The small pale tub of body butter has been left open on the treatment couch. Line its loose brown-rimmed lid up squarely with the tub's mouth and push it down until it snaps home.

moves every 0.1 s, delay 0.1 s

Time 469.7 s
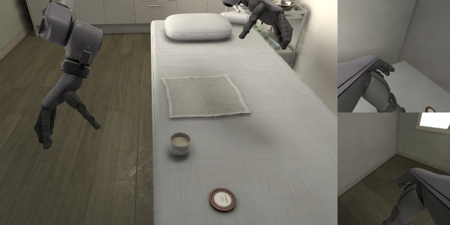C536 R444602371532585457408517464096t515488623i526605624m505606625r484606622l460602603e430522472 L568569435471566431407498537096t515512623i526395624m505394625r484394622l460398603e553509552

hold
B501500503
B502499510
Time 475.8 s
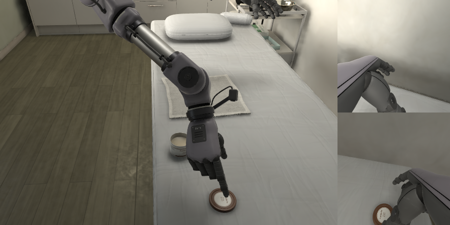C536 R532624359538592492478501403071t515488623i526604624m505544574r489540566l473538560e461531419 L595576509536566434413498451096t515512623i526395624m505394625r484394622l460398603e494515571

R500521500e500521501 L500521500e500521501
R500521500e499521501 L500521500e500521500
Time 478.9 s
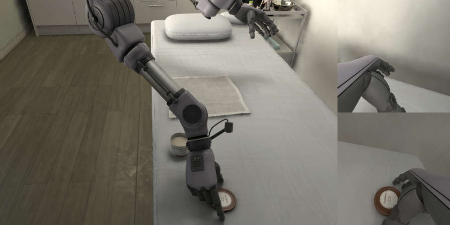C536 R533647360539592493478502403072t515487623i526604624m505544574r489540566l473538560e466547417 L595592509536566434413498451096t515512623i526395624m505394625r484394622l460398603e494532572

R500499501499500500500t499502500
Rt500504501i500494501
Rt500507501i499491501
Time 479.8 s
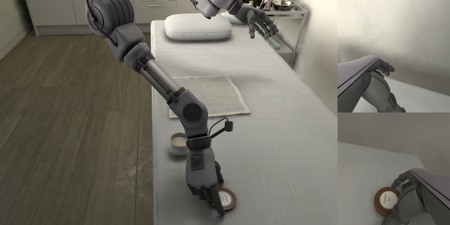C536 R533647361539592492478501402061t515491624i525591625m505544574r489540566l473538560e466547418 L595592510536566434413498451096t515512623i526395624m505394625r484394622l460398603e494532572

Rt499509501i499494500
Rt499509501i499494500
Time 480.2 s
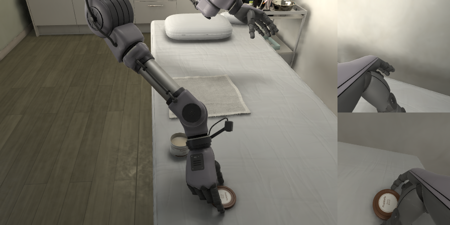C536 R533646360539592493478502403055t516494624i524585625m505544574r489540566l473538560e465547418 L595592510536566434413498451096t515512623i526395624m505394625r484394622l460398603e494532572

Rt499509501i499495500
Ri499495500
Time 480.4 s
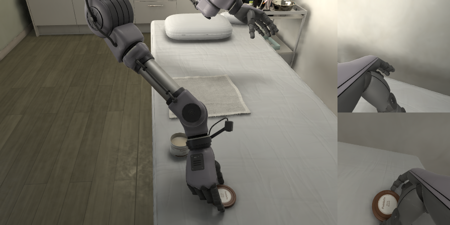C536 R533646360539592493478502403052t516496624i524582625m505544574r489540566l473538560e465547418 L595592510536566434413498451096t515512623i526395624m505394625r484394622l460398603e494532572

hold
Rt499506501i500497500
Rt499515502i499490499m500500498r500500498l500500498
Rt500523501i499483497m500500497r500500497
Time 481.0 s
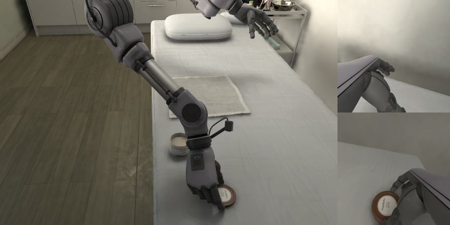C536 R533646360539592493478502403049t516497624i523577625m505544572r489540564l473538558e465547418 L595592510536566434413498451096t515512623i526395624m505394625r484394622l460398603e494532572

Rm500500497r500500497l500500498
Rm500500497r500500497l500500498
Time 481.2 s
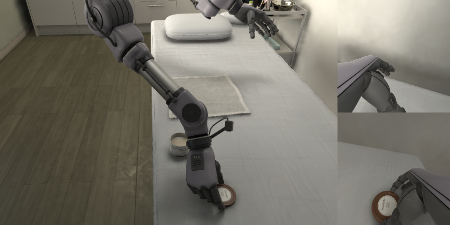C536 R533646361539592493478502403048t515497624i523577625m505544570r489540562l473538556e465548418 L595592510536566434413498451096t515512623i526395624m505394625r484394622l460398603e494532572

Rm500500497r500500497l500500498
R498501499
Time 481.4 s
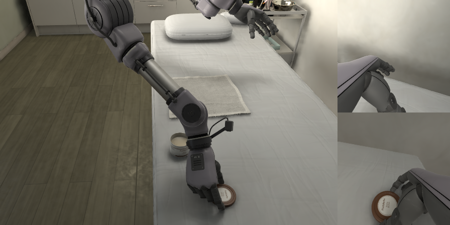C536 R533646361539592493478502403048t515497624i523577625m505544568r489540561l473538555e465548418 L595592510536566434413498451096t515512623i526395624m505394625r484394622l460398603e494532572

R498494500t501526500m500500497r500501497l500501498
R497486502499498500500
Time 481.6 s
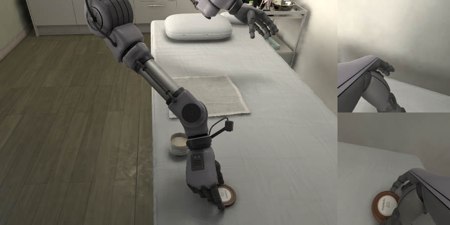C536 R533646360539592493478502403048t515498624i523577625m505544567r489540559l473538554e465548418 L595592510536566434413498451096t515512623i526395624m505394625r484394622l460398603e494532572

R495478507499497500500i498481496m500500497r500501498l500501498
R491473514499497500500
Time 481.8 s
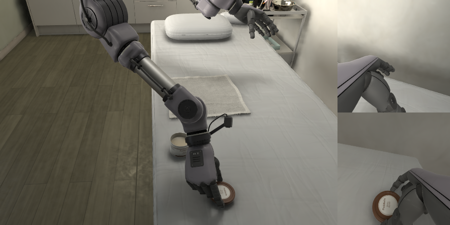C536 R532641361539592493480501402047t513499624i523578625m505544565r488541557l473539553e459549421 L594593509536566434413498451096t515512623i526395624m505394625r484394622l460398603e494532572

R484471524500496500500t504524500m500501498r500501499l500501498
R478474533500495500500
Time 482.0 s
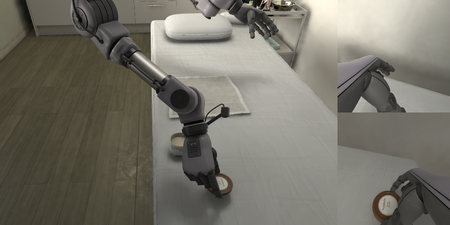C536 R530636364539592493481501402047t513499624i523578625m505544564r488541557l473539552e455550424 L595592509536566434413498451096t515512623i526395624m505394625r484394622l460398603e494532572

R474478538500495500500
R474483540500495499500
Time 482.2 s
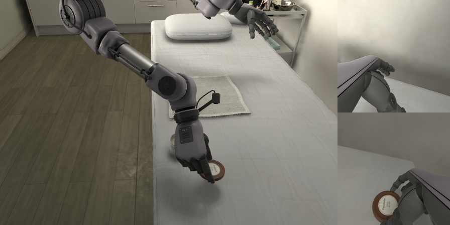C536 R525631372539592495485501401048t514499624i523578625m505545563r488542556l472540551e446550430 L594592509536566434413498451096t515512623i526395624m505394625r484394622l460398603e494532572

R473487541500495499500
R472491541500496500500
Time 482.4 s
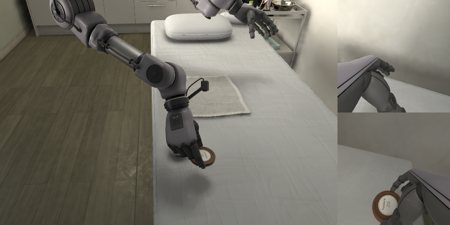C536 R518627383539592497490501401048t514499624i523578625m505545563r488542556l472540551e434548442 L595592509536566434413498451096t515512623i526395624m505394625r484394622l460398603e494532572

R476494536500496500500t505524500i498480496r500501499l500501500
R481496530500496499500
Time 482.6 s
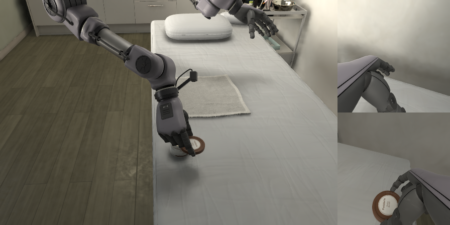C536 R514626389539592497491501400048t514499624i523578625m505545563r488542556l472540551e430547446 L594593510536566434413498451096t515512623i526395624m505394625r484394622l460398603e494532572

R486497521
R489499515500499500500
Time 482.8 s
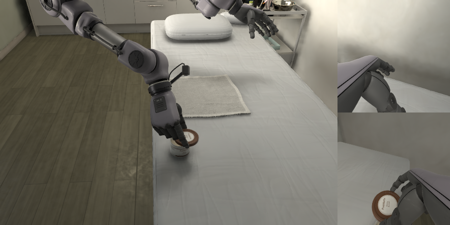C536 R510625395540592498494501400048t516499624i523578625m505545563r488543555l472540551e426545451 L595592510536566434413498451096t515512623i526395624m505394625r484394622l460398603e494532572

R495500508
hold
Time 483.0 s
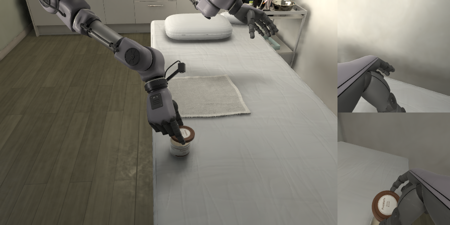C536 R508625398539592498495501400048t516499624i523578625m505545563r488543555l472541551e424543454 L595592510536566434413498451096t515512623i526395624m505394625r484394622l460398603e494532572

hold
hold
R499504506t503536498i498470492r500500501
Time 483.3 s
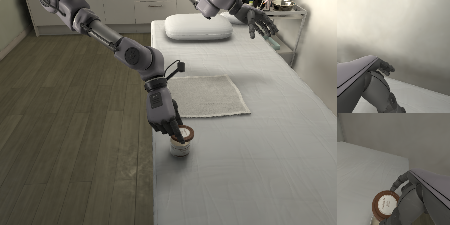C536 R508625398539592498495501400048t516499624i523578625m505545563r488543555l472541551e423543455 L595592509536566434413498451096t515512623i526395624m505394625r484394622l460398603e494532572

R498508512t504547494i497461486
R497512514t504548493i497460485
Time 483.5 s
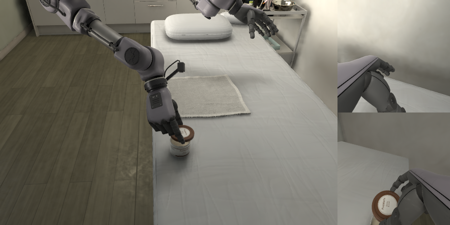C536 R508625398539592498495501400048t516499624i523578625m505545563r488543555l472541551e424543455 L595592509536566434413498451096t515512623i526395624m505394625r484394622l460398603e494532572

R498513510i497459485
R499512505
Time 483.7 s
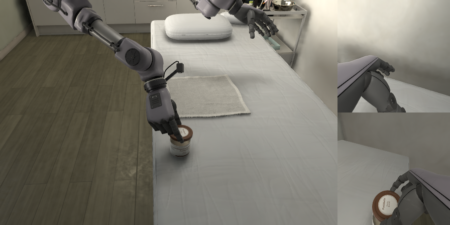C536 R507628402539592499495501400046t513500624i523578625m505545563r488543556l472541551e425543458 L595592510536566434413498451096t515512623i526395624m505394625r484394622l460398603e494532572

R500511503500499500500
R500510502
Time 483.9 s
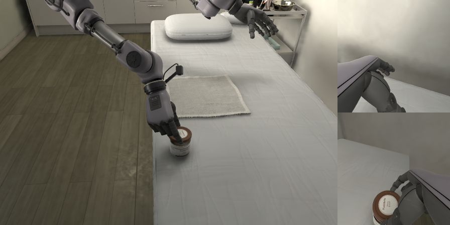C536 R507630403539592498495501400046t513500624i523578625m505545563r488543556l472541551e425543458 L595592510536566434413498451096t515512623i526395624m505394625r484394622l460398603e494532572

R500509500
R500508499t508546493
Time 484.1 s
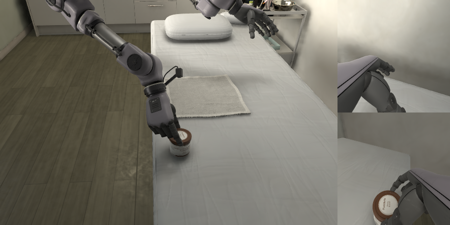C536 R507632403540592499495501400046t513501624i523578625m505545563r488543556l472541551e426543458 L595592510536566434413498451096t515512623i526395624m505394625r484394622l460398603e494532572

R500507500
R499507500
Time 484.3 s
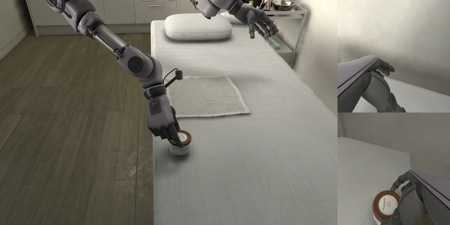C536 R507634403540592499495501400046t513501624i523578625m505545563r488543556l472541551e427544457 L595592510536566434413498451096t515512623i526395624m505394625r484394622l460398603e494532572

R499507500
R498508500
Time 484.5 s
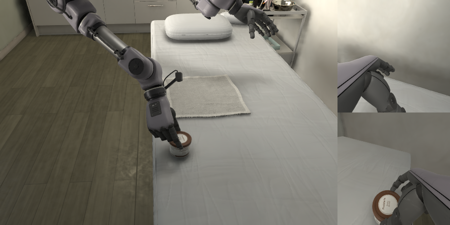C536 R507635403540592499495501400046t515500624i523578625m505545563r488543556l472541551e427544457 L594592509536566434413498451096t515512623i526395624m505394625r484394622l460398603e494532572

R498510501
hold
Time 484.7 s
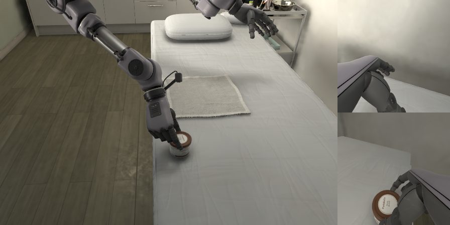C536 R507636403540592499496501400047t516500624i523578625m505545563r488543556l472541551e427544456 L594592509536566434413498451096t515512623i526395624m505394625r484394622l460398603e494532572

Rt501548492r500500499
hold
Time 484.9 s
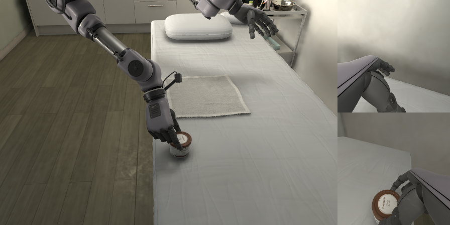C536 R507636403541591499496501400047t517500624i523578625m505545563r488543556l472541551e427544456 L594593509536566434413498451096t515512623i526395624m505394625r484394622l460398603e494532572

hold
R499504501
R500500501t501537497i497468491
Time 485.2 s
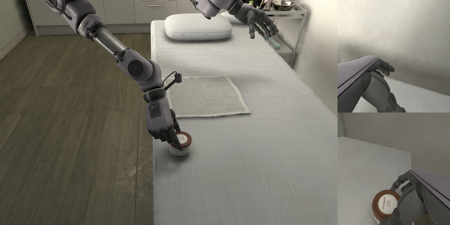C536 R507636403541591499495501400047t516500624i523578625m505545563r488543555l472541551e427544456 L595593509536566434413498451096t515512623i526395624m505394625r484394622l460398603e494532572

R500500501t501512501i499489499
Rt502499500i500499500
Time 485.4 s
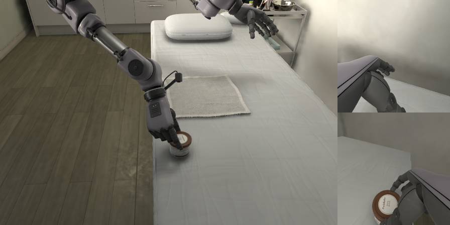C536 R507635403540592500495502400046t514500624i523578625m505545563r488543555l472541551e427544456 L595593509536566434413498451096t515512623i526395624m505394625r484394622l460398603e494532572

Rt502499500i500500499
Rt501500500i500501500
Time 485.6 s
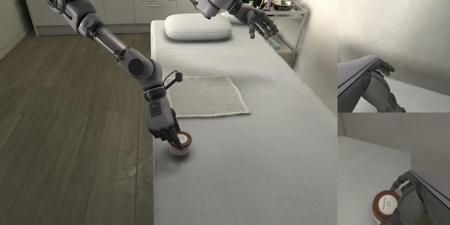C536 R507635403540592499495501400048t515499624i523579626m505545563r488543555l472541551e427544457 L595593509536566434413498451096t515512623i526395624m505394625r484394622l460398603e494532572

Rt501500500
Rt500498500i500502500
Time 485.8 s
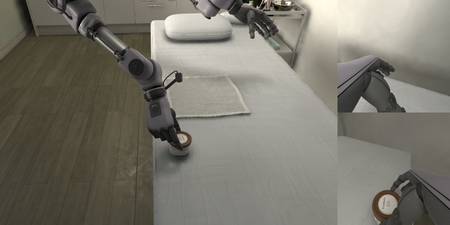C536 R507636403540592499495501400050t516498624i524581625m505545563r488543555l472541551e428544457 L595592510536566434413498451096t515512623i526395624m505394625r484394622l460398603e494532572

Rt500496500i500503500
R500500500i500503500
Rt500499500i500504500m500499503r500499503l500499502
R500499500t500502500i501506500m500499507r500497506l501498505
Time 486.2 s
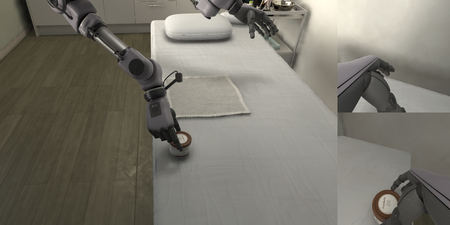C536 R507636403540592499495501400055t516494624i524584625m505545563r488543555l472541551e428544457 L595592510536566434413498451096t515512623i526395624m505394625r484394622l460398603e494532572

R500493500501500500500t500504500i501506500m500498507r500497507l501497505
R500487501502500500500m500500506r500498506l500498506
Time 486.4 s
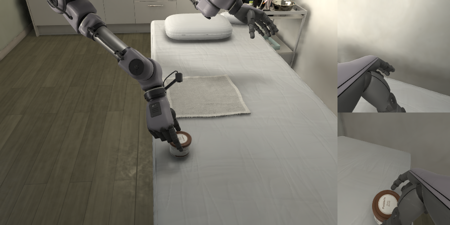C536 R507636403540592499495501400055t516495624i524587625m505544566r488542558l472539553e428544457 L595592510536566434413498451096t515512623i526395624m505394625r484394622l460398603e494532572

R501487504t499503500m500500505r500500505
R502492507501500500500t499503500
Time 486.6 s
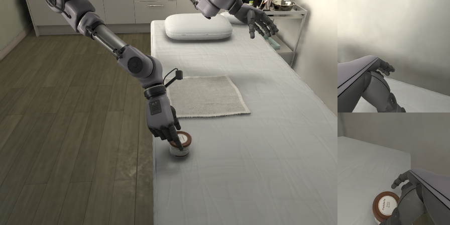C536 R507633404539592500495502400054t516497624i524590625m505543570r489540562l473537556e426543457 L595592510536566434413498451096t515512623i526395624m505394625r484394622l460398603e494532572

R502496506t500503500l500500501
R501499503501500500500t500503500
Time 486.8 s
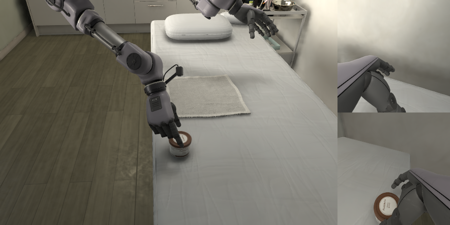C536 R508631405539592501495503400053t515499624i524590625m505543573r489540565l473537559e426543459 L595592510536566434413498451096t515512623i526395624m505394625r484394622l460398603e494532572

hold
Rt500503500i500497500
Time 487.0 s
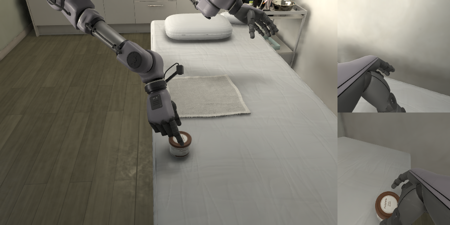C536 R508631406539592501495503400051t515501624i524590625m505543574r489540566l473537559e426543459 L595592510536566434413498451096t515512623i526395624m505394625r484394622l460398603e494532572

Rt500506500i499494500
Rt500509500i499491500
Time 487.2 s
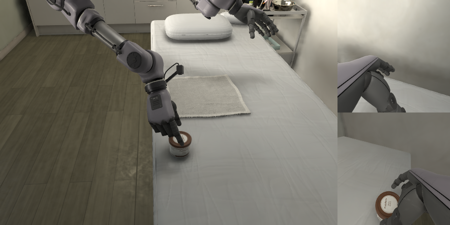C536 R508631406539592502495504400050t515502624i524590625m505543574r489540566l473537559e426543459 L595592510536566434413498451096t515512623i526395624m505394625r484394622l460398603e494532572

Rt500511500i499490500
Rt500505500i500495500
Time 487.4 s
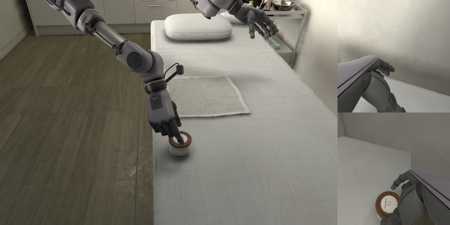C536 R508631406539592502495504400040t515508624i524583625m505543574r489540566l473537559e426543459 L595592510536566434413498451096t515512623i526395624m505394625r484394622l460398603e494532572

Rt500504500i500495500
Ri500497500
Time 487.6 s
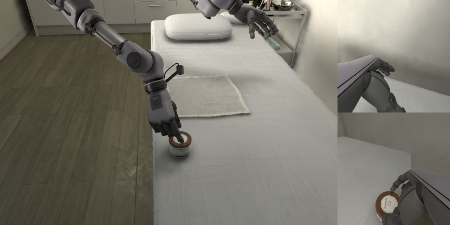C536 R508631406539592502495504400034t515512624i523579625m505543574r489540566l473537559e426543459 L595592510536566434413498451096t515512623i526395624m505394625r484394622l460398603e494532572

Rt500502500
Rt500503500
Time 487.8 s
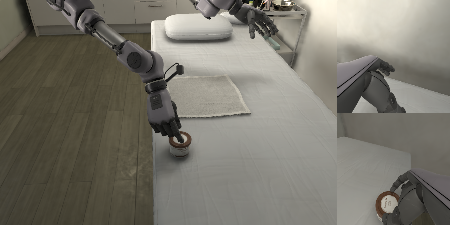C536 R508631406539592502495504400032t515513624i523577625m505543574r489540566l473537559e426543459 L595592510536566434413498451096t515512623i526395624m505394625r484394622l460398603e494532572

Rt500503500i500496500
Rt500512499i499487498m500500498r500500498l500500499
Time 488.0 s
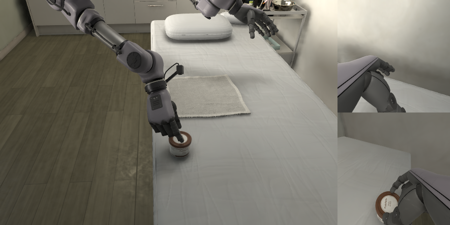C536 R508631406539592502495504400030t515515624i523576625m505543574r489540566l473537559e426543459 L595592510536566434413498451096t515512623i526395624m505394625r484394622l460398603e494532572

Rt500501500i500501500m500500501r500500501l500500501
Ri501504500m500500501r500500501
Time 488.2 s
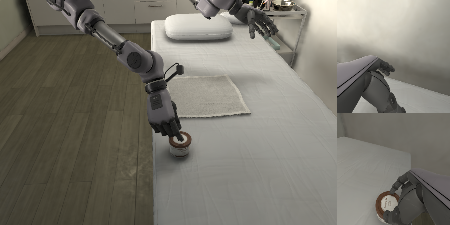C536 R508631406539592502495504400021t515521624i522569625m505543573r489540565l473537559e426543459 L595592510536566434413498451096t515512623i526395624m505394625r484394622l460398603e494532572

Rl500500501
hold
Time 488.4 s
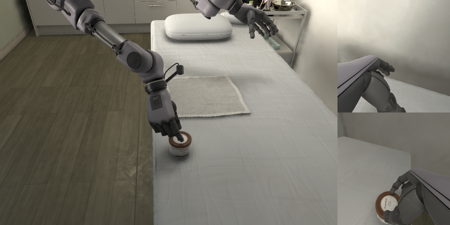C536 R508631406539592502495504400026t515518624i523575625m505543574r489540566l473537560e426543459 L595592510536566434413498451096t515512623i526395624m505394625r484394622l460398603e494532572

hold
R500503499
R500506499
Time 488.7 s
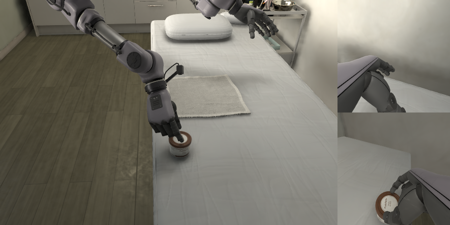C536 R508631406539592502495504400028t515517624i523576625m505543574r489540566l473537560e426543459 L595592510536566434413498451096t515512623i526395624m505394625r484394622l460398603e494532572

R499508499
R498508500
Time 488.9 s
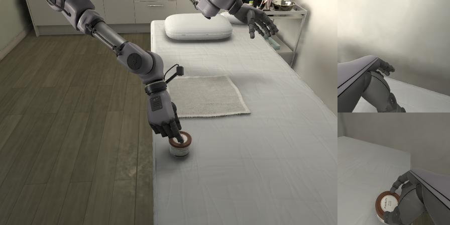C536 R508632405540592502495504400028t515517624i523576625m505543574r489540566l473537560e426543459 L595592510536566434413498451096t515512623i526395624m505394625r484394622l460398603e494532572

R497508500
R496511501i500501501
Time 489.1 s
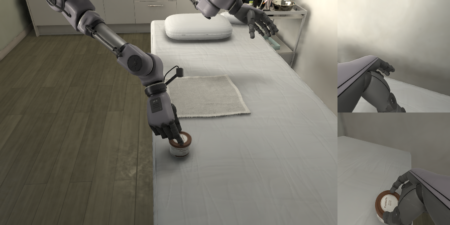C536 R508633405540592502495504400029t516516624i523575625m505543574r489540566l473537560e426543458 L594592509536566434413498451096t515512623i526395624m505394625r484394622l460398603e494532572

R496512502t498502501
R495514502
